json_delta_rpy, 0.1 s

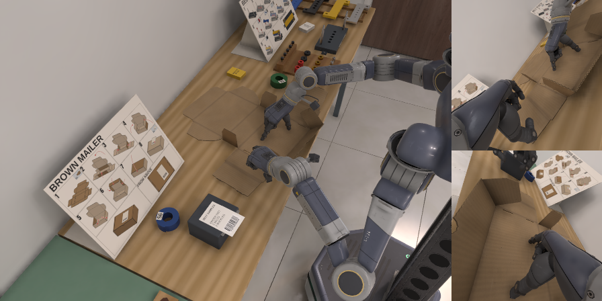R 549 -16 12, 2 0 -100, 44 90 1, 73, tips 15 -13 123, 15 105 124, 6 43 74, -10 40 66, -22 39 59. L 471 219 85, 29 -7 -95, -86 43 -29, 27, tips 16 -18 106, 16 -76 108, 6 -44 74, -10 -40 66, -21 -39 59. Base. Camera 66 928 1063, 41 -54 -74, -80 -59 -2

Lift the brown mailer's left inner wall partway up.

{"right": {"position": {"x": 0.2, "y": -0.4, "z": -1.4}, "grip": 0.60}, "left": {"position": {"x": 1.4, "y": 7.3, "z": -7.6}, "rotation": {"roll": -0.2, "pitch": 1.0, "yaw": 1.5}, "grip": 0.29}}
